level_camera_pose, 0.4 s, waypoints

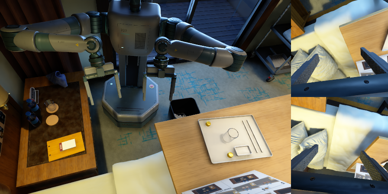R -123 782 503, 21 80 -55, 93 0 36, 124. L 130 782 521, 2 85 -52, 100 0 4, 123. Base. Camera 1769, 7 83 55, 100 -9 0
R469695376521580445593500536124 L533696380502585448600500504123 B500500500

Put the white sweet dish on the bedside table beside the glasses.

B459497616
